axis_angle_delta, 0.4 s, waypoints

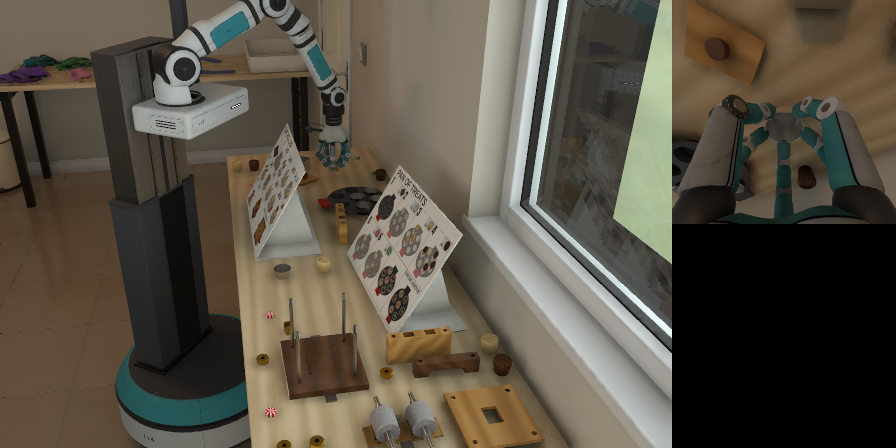R 349 471 911, 0 0 -100, 78 62 0, 43, tips 0 -30 146, 28 -9 147, 18 24 147, -17 23 146, -27 -9 146. Base. Camera 1280 -1492 1773, -38 80 -46, 91 42 0

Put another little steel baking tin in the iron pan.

position: 5.1 -5.2 5.0; rotation: -0.86 0.47 -0.20 0.2; gripper: 2.8; thumb: 0.0 0.3 -0.1; index: -0.5 0.2 -0.2; middle: -0.3 -0.4 -0.2; ring: 0.4 -0.5 -0.2; little: 0.5 0.2 -0.2
base: 0.0 0.0 0.0
